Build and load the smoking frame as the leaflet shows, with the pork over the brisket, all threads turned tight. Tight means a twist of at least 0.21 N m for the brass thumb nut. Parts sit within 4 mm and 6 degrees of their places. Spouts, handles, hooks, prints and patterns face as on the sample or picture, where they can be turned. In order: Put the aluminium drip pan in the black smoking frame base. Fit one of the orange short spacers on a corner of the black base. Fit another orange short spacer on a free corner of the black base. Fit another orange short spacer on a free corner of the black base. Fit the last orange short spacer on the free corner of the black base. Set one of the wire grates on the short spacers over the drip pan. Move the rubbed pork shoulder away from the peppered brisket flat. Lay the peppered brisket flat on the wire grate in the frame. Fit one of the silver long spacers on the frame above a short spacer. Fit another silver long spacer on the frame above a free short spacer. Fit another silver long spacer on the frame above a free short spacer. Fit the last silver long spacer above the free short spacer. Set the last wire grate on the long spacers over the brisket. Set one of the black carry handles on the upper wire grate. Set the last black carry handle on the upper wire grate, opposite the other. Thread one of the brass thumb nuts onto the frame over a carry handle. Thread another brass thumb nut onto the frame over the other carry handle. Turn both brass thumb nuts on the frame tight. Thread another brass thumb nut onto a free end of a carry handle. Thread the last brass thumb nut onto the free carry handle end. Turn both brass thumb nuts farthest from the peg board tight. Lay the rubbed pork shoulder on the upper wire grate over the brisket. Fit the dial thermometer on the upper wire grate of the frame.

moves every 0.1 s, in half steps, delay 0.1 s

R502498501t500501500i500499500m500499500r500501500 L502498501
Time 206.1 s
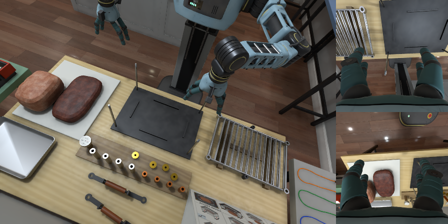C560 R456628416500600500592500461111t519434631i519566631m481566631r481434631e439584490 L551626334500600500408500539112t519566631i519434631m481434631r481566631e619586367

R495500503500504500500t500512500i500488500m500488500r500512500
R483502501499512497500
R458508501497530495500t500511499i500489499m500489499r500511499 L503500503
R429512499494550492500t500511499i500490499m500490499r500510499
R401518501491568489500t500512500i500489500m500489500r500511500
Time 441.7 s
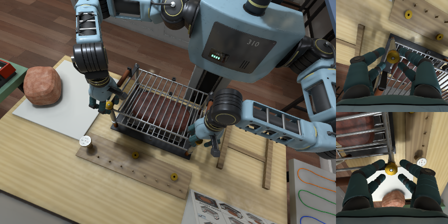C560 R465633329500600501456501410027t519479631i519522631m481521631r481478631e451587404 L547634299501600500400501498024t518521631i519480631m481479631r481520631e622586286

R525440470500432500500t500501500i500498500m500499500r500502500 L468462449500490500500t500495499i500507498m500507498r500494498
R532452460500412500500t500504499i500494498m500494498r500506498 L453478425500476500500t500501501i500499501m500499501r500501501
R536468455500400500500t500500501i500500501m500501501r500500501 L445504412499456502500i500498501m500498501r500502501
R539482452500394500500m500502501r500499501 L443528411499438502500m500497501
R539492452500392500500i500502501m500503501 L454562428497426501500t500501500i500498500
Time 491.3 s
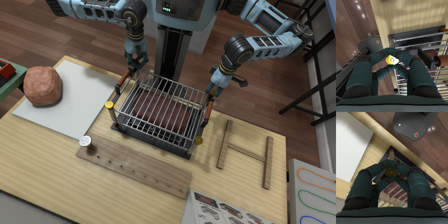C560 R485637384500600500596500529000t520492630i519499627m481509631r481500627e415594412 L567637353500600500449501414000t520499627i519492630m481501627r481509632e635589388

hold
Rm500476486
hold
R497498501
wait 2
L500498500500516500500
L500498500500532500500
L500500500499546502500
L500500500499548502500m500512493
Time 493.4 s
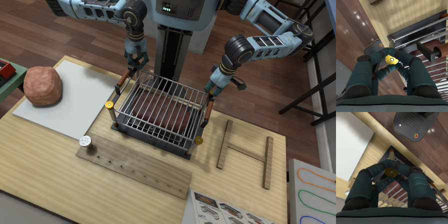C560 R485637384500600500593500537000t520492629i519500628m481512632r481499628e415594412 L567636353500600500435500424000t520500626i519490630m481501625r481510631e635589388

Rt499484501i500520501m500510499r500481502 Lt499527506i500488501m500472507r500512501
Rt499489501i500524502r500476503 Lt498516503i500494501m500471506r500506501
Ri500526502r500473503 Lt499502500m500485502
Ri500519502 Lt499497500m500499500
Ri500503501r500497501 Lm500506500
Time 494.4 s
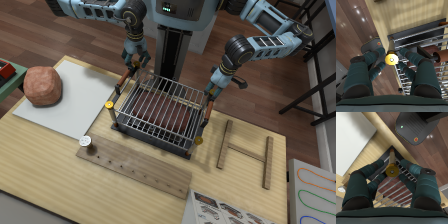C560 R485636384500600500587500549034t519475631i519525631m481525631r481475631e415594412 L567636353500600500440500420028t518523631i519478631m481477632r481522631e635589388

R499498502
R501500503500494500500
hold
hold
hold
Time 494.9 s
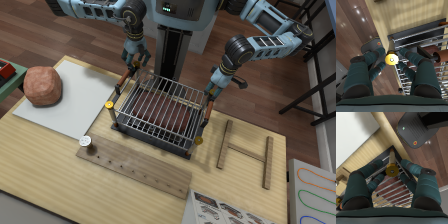C560 R485636384500600500582500558035t519474631i519526631m481526631r481474631e415594412 L567636353500600500440500420028t518523631i519478631m481477632r481522631e635589388

R499498502
R499496502 L499496502
R499486502 L499486502
R498470499500498500500t500505500i500495500m500495500r500505500 L501470503e501484498
R495444490500488500500t500504499i500493498m500493498r500507498e503474491 L516448503
R491424476500474500500t500503500i500496500m500496500r500504500e504460487 L534430507
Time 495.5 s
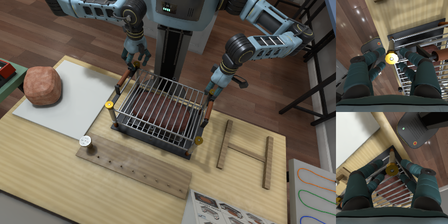C560 R485634383500600500582500558031t519477631i519524631m481524631r481476631e415592412 L567634353500600500440500420028t518522631i519478631m481477632r481522631e635588388

R484420448500454500500t500505499i500492498m500492498r500508498e508446484 L560424510
R476430420500436500500t500499500i500501500m500501500r500499500e513452479 L578426511
R468454394500424500500t500500501i500501501m500501501r500499501e519466475 L577442511
R462474380500420500500r500497501 L560456510
R458490372497418501500 L536474506
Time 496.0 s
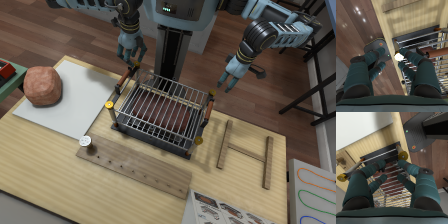C560 R481621371501600501557499582025t519479631i519520631m481520631r481480631e418585408 L578621355499600500440500420028t518522631i519478631m481477632r481522631e642583396

R456498372497418501500
R456500372496418501500
R458504372497418501500
R460514379497420501500
R463524389497424501500
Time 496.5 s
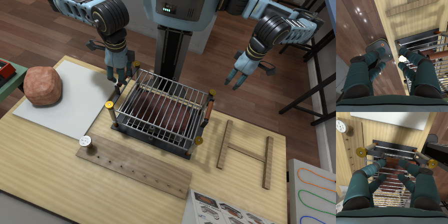C560 R473620346500600501507499600025t519479632i519521631m481521631r481479631e426584400 L582619355500600500440500420028t518522631i519478631m481477632r481522631e643583397

R470530414496438501500
R478528440496456501500
R486522466496474501500
hold
hold
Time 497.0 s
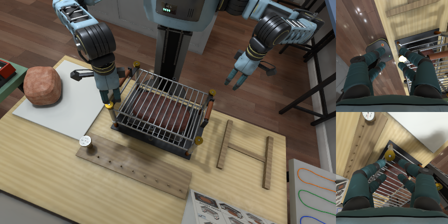C560 R469625331500600501473499596025t519479632i519521631m481521631r481479631e431585396 L582619355500600500440500420028t518522631i519478631m481477632r481522631e643583397

hold
hold
hold
R486498510500500500500
R469498517
R439498532499504502500e455498534
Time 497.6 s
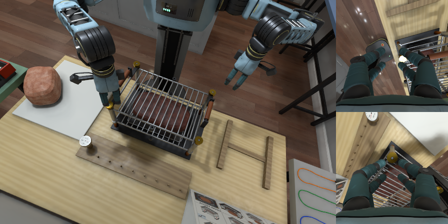C560 R468626331500600500472500596025t519479632i519521631m481521631r481479631e430585397 L582619355500600500440500420028t518522631i519478631m481477632r481522631e643583397

R411500544499512502500e439500549
R391500556499524504500e429498563
R380500563500536506500e427498573
R375498566501548511500
R373498565501560515500
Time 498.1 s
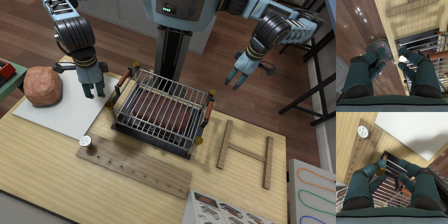C560 R450626340498600499484500599025t519479632i519521631m481521631r481479631e417585409 L582619355500600500440500420028t518522631i519478631m481477632r481522631e643583397

R373500565501566515500
R373502565503572518500
R373504565503572516500
R371508564505574516500
R373512563508574515500
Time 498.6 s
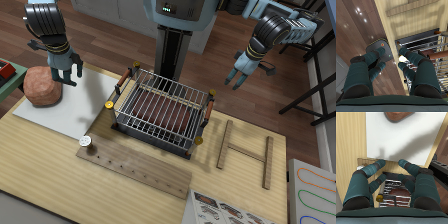C560 R426626352488599503528500596025t519479632i519521631m481521631r481479631e408585423 L582619355500600500440500420028t518522631i519478631m481477632r481522631e643583397

R373516563509574516500
R374518561511574516500 L501500503
R374522561512574515500
R374524561513574513500
R374526561513572513500
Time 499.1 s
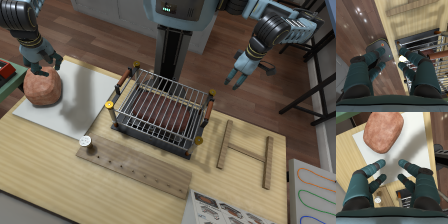C560 R401629363484597517570499572025t519479632i519521631m481521631r481479631e405586431 L582619355500600500440500420028t518522631i519478631m481477632r481522631e643583397

R379526561513570511500e496498505
R386526557514566509500
R408520547510554508500
R432514534509540505500
R461508521
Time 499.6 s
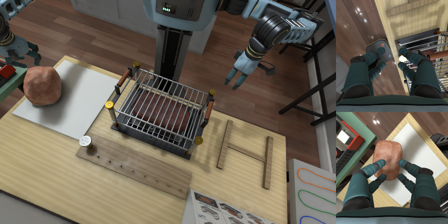C560 R379634374489595531594499535025t519479632i519521631m481521631r481479631e404586431 L581619355500600500440500420028t518522631i519478631m481477632r481522631e643583397

hold
R494500504501504503500
hold
hold
hold
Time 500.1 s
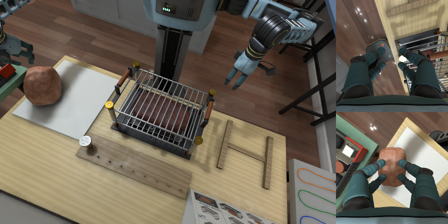C560 R376635376490594533596500528025t519479632i519521631m481521631r481479631e405586430 L582619355500600500440500420028t518522631i519478631m481477632r481522631e643583397

hold
hold
R504498501
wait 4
Rt500496501i500504501m500504501r500496501
Rt500477503i500523503m500523503r500477503
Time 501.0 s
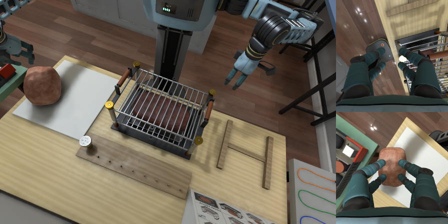C560 R376635375490594533596500529027t519478632i519522632m481521632r481478631e405586430 L582619355500600500440500420028t518522631i519478631m481477632r481522631e643583397

Rt500450496i500548497m500548497r500450497
Rt500439484i500560486m500560486r500441487
Rt500455482i500551479m500552479r500452481
Rt500476485i500532481m500532481r500469482
Rt500489491r500483488
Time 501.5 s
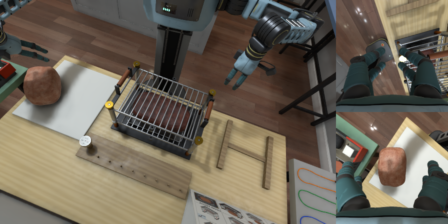C560 R376635375490594533596500529111t519411618i519588618m481588618r481414619e405586430 L582619355500600500440500420028t518522631i519478631m481477632r481522631e643583397

Rm500506495r500492494
hold
R504504501497500497500
R506512502494500494500
R510532501487502483500
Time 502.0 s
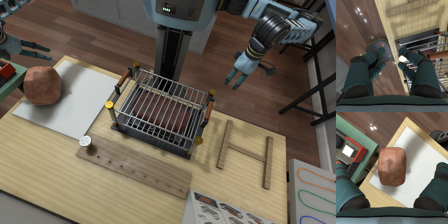C560 R376636375491594532596499529111t519407614i519591615m481593614r481406613e405586431 L582619355500600500440500420028t518522631i519478631m481477632r481522631e643583397

R515554499479504470500
R520578496470506458500
R522594497464506450500
R520600496465506454500
R516602497472506463500
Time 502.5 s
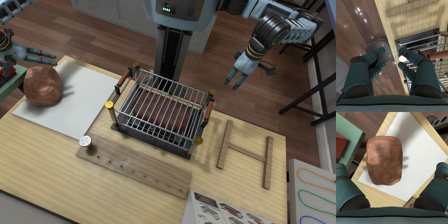C560 R380650374516597516594480528111t519407614i519591615m481593614r481406613e404590435 L582619355500600500440500420028t518522631i519478631m481477632r481522631e643583397

R511598499480504477500
R506596500
R504590501
R504582501
R509568505
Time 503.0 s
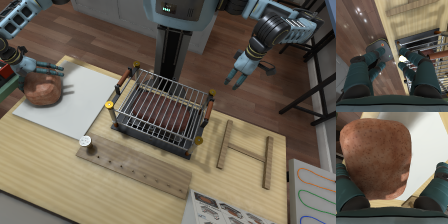C560 R381668373526596507592473528111t519406613i519591615m481593614r481405612e405597433 L582619355500600500440500420028t518522631i519478631m481477632r481522631e643583397

R520552509t499499499
R532540513
R540530513
R540528513r500502502
Rr500503503
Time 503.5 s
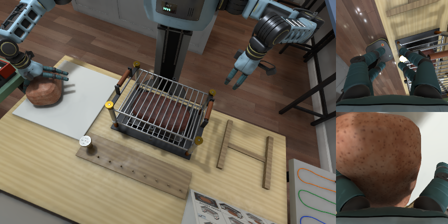C560 R383672374521598505593478528111t518405612i519591615m481593614r481403611e404597437 L582619355500600500440500420028t518522631i519478631m481477632r481522631e643583397

hold
Rr500504504
R515520507506500487500t501500500
R515520507r500505504
Rr500505505
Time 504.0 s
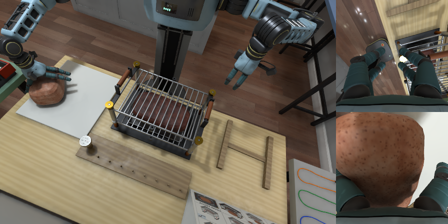C560 R385673374522598505594478528111t519405612i519591615m481593614r481405613e404597438 L582619355500600500440500420028t518522631i519478631m481477632r481522631e643583397

Rt500501501r500505504
hold
R515516507
R515506507t500502502
R515492507
R516480508r500501501e499490496
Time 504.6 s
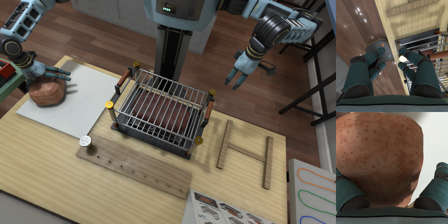C560 R385672374522597505593477528111t519404612i519591615m481593614r481408615e403596438 L582619355500600500440500420028t518522631i519478631m481477632r481522631e643583397

R515468507t500503502
R513460506t500503503r500499500
R513452506
R511446506
R509446505
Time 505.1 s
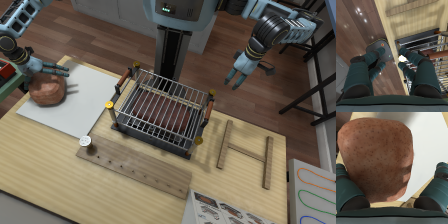C560 R386665375526596507592473528111t519406613i519591615m481593614r481404612e403593439 L581619355500600500440500420028t518522631i519478631m481477632r481522631e643583397

R507450504t499501501
R506462502r500503502
hold
R502488501r500501500
Rt501499499r500499498
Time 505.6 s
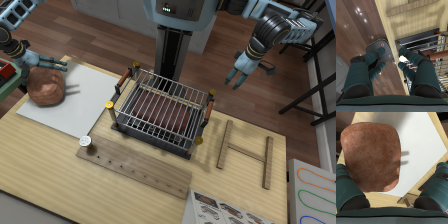C560 R387658375527596507592472528111t518406614i519591615m481593614r481408615e402592440 L582619355500600500440500420028t518522631i519478631m481477632r481522631e643583397

Rr500497498
hold
hold
R496498501497500508500
R488498498494500517500
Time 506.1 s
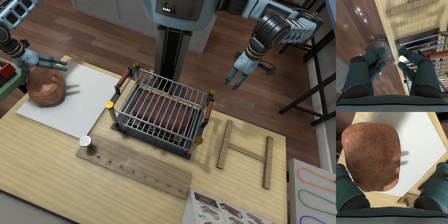C560 R387658375526596507592473528111t519406613i519591615m481593614r481405613e402592441 L582619355500600500440500420028t518522631i519478631m481477632r481522631e643583397

R476500496492500531500
R468502494488502542500
R468520494489502540500
R477538494491502533500
R486560497
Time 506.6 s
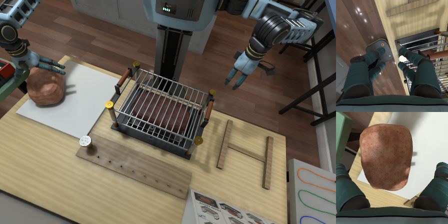C560 R381660374504600501596496528111t519406613i519591615m481593614r481405613e401590445 L582619355500600500440500420028t518522631i519478631m481477632r481522631e643583397

R494572500497500509500
R497574501
R501566503
R501550503
R503536503t500506504i500494504m500494504r500506504
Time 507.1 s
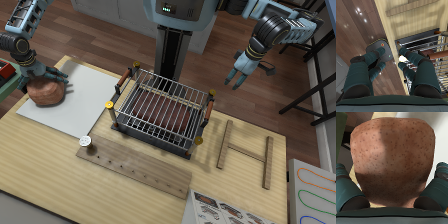C560 R380673373500600500596500528111t519406613i519591615m481593614r481405613e402594443 L581619355500600500440500420028t518522631i519478631m481477632r481522631e643583397

hold
R501510503t500505504i500494504m500494504
Rt500506503i500494503m500494503r500506503
R499504502t500506503i500494503m500494503r500506503
Rt500506503i500495503m500495503r500506503
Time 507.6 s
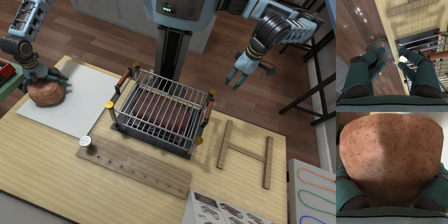C560 R380675373500600500596500528111t519417620i519583620m481583620r481416620e402595442 L582619355500600500440500420028t518522631i519478631m481477632r481522631e643583397

R501502503t500506504i500494504m500494504r500505504
R501500503t500506504i500494504m500494504r500506504
hold
Rt500499500i500495504m500499501r500500499
R501500503t500504502i500494503m500494503r500504502
Rt500512505i500483507m500482508r500515507
R499498502t500519508i500472510m500471511r500526511
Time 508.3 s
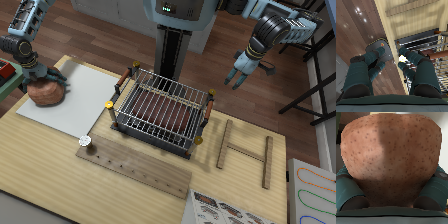C560 R380674373500600500596500528111t519421623i519578624m481579623r481420622e402594443 L582619355500600500440500420028t518522631i519478631m481477632r481522631e643583397

R499500502t500518507i500472509m500471509r500527510
Rt500515505i500475507m500474507r500524507
Rt500531506i500459505m500459506r500540508
Rt500530505m500459505
Rt500528504i500461503r500538505
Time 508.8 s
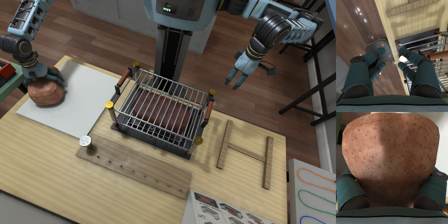C560 R380673373500600500596500528107t519438630i519562630m481563630r481436630e402594443 L582619355500600500440500420028t518522631i519478631m481477632r481522631e643583397

Rt500525503i500463502m500462502r500536503
Rt500525503m500462502r500536503
Ri500463501
Rt500524502m500462501
Rr500535502
Rt500524502
Rt500524502i500464501r500536502
hold
Ri500463501
hold
hold
Rm500463501
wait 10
Rt500524502
Rm500463501
hold
hold
hold
hold
hold
hold
hold
hold
R499496502500500500500
R499484502
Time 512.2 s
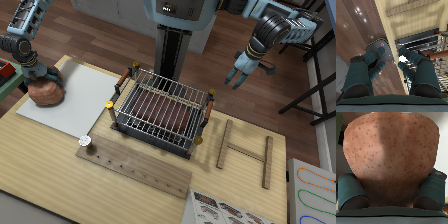C560 R380673374500600500596500528099t519443630i519559630m481559630r481441631e402594443 L582619355500600500440500420028t518522631i519478631m481477632r481522631e643583397

R500464500
R503444499
R518422496
R536404493i500463500
R563392489
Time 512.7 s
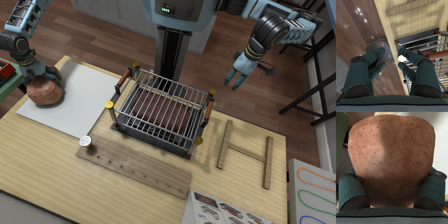C560 R381666373500600500596500528097t518444631i519558631m481559630r481441631e401592445 L580619354500600500440501420028t518522631i519478631m481477632r481522631e643583397

R581376485
R590378482
R596384479
R596392479
R597394480e502488475
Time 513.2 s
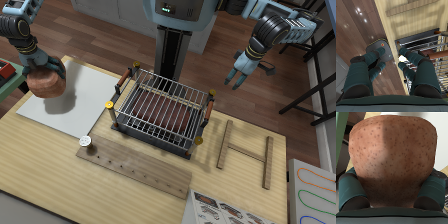C560 R395648370499600500596501528097t518444631i519558631m481559630r481441631e401588446 L581619355500600500440500420028t518522631i519478631m481477632r481522631e643583397

R597394480e504490470
R599398482e504488461
R599400480e507488454
R597400480e508486450
R597400480
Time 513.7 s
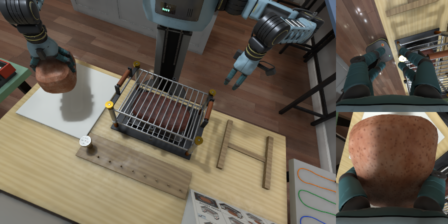C560 R413631365499600500596501528097t519444631i519557631m481558630r481441631e402586440 L581619355500600500440500420028t518522631i519478631m481477632r481522631e643583397

R599402480500498500500
R604406480500494500500
R608412479500492500500
R611420478500488500500
R615428477501484498500e533478427
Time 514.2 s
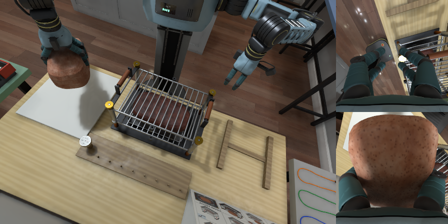C560 R431616361499600500595501530097t519444631i519557631m481558630r481441631e406584427 L581619355500600500440500420028t518522631i519478631m481477632r481522631e643583397

R618436476499478497500e539460427
R622444475499474497500e542450432
R624454476500470500500e547444434
R627462475500468500500e555450430
R627472475500464500500e559464431
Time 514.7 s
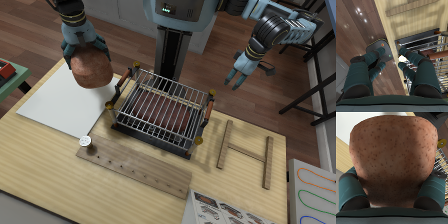C560 R454607355500600500590500544097t519444631i519557631m481558630r481441631e414576414 L581619355500600500440500420028t518522631i519478631m481477632r481522631e643583397

R627480473498462499500e566474429
R627484475498458499500e572482429
R627486475498458499500e577482433
R627488475499456497500e583488435
R627492475499456497500e588490439
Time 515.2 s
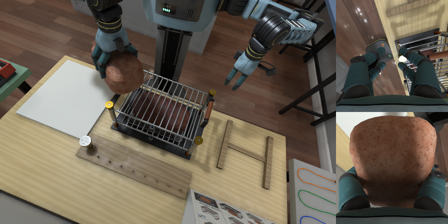C560 R477606350499600500575500566097t519444631i519557631m481558630r481441631e428572400 L582619355500600500440500420028t518522631i519478631m481477632r481522631e643583397

R627500475499456497500e593496442
R624510476498456499500e596500448
R620522477498456499500e596504454
R615532477498458499500e593510461
R606540480499460497500e589516467
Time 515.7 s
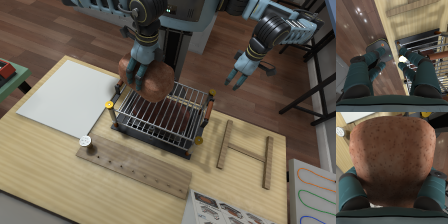C560 R501609344499600501553500585097t519444631i519557631m481558630r481441631e445572390 L582619355500600500440500420028t518522631i519478631m481477632r481522631e643583397

R592542482499464497500e580518474
R565540488499474497500e559520482
R538530494498484499500e535516491
R516518501e516510497
Re507506498
